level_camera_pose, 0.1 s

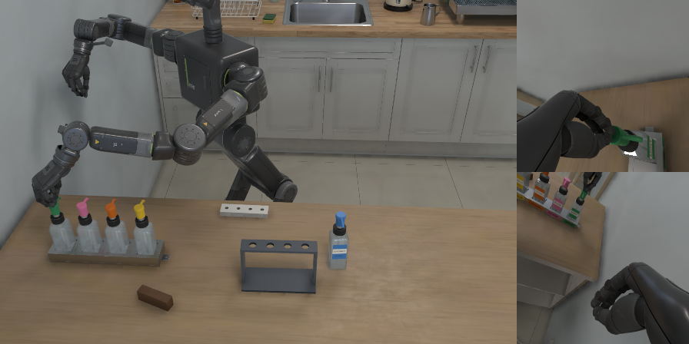R -645 850 1722, 0 100 0, -36 1 -93, 0, tips 16 42 123, 24 50 125, 7 50 125, -10 41 60, -21 40 55. L -611 932 1199, -1 100 0, 87 1 50, 0, tips 16 -45 123, 24 -51 125, 6 -50 125, -10 -43 56, -22 -42 51. Base. Camera 2014, -1 57 82, 100 2 0
R339712680500600500464501407000t500500500i500500500m500500500r500500500l500500500 L347733550499600500587501550000t500500500i500500500m500500500r500500500l500500500 B500500500

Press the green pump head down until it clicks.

R338712680t500502499i500499500m500499499l500500499 L347732550500600500587500550000t502482492i497508497m499509495
